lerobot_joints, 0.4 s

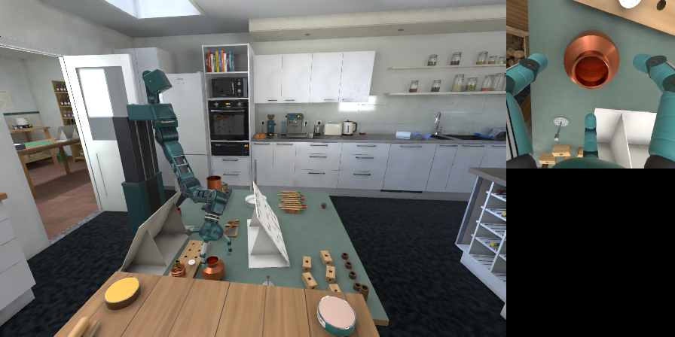R joints 39 40 65 -34 -84 -121, 463 -389 114, 0 0 -100, 19 98 0, 115, tips 0 -66 153, 57 33 153, -57 33 153. Torso joints 675. Base. Camera 773 -1106 744, -17 94 -31, 98 18 -1
{"j1.pos": 39.0, "j2.pos": 40.1, "j3.pos": 64.9, "j4.pos": -34.4, "j5.pos": -84.5, "j6.pos": -121.2, "grip.pos": 78, "thumb_x.pos": 0.0, "thumb_y.pos": -66.2, "thumb_z.pos": 152.5, "index_x.pos": 56.8, "index_y.pos": 32.8, "index_z.pos": 152.8, "middle_x.pos": -56.9, "middle_y.pos": 32.9, "middle_z.pos": 152.9, "t1.pos": 674.7, "forward.pos": 0.0, "left.pos": 0.0, "turn_left.pos": 0.0}

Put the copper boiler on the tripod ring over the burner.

{"j1.pos": 39.1, "j2.pos": 38.7, "j3.pos": 59.6, "j4.pos": -35.6, "j5.pos": -78.7, "j6.pos": -117.4, "grip.pos": 78, "thumb_x.pos": 0.0, "thumb_y.pos": -66.2, "thumb_z.pos": 152.5, "index_x.pos": 57.0, "index_y.pos": 32.7, "index_z.pos": 152.8, "middle_x.pos": -57.3, "middle_y.pos": 32.9, "middle_z.pos": 152.9, "t1.pos": 674.7, "forward.pos": 0.0, "left.pos": 0.0, "turn_left.pos": 0.0}
